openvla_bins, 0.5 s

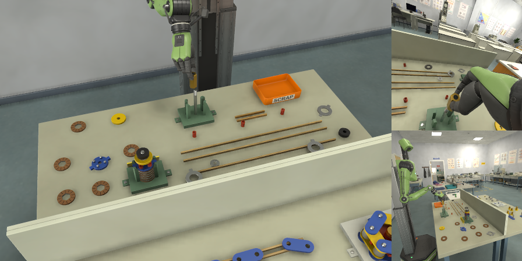R -11 -193 1221, 27 73 63, -23 68 -70, 8, tips 15 31 124, 15 64 125, 7 45 63, -10 43 55. Base. Camera 1749, -1 -69 -72

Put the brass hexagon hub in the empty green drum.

123 127 128 128 130 130 0 128 128 128 128 128 128 128 128 128 128 128 128 128 128 128
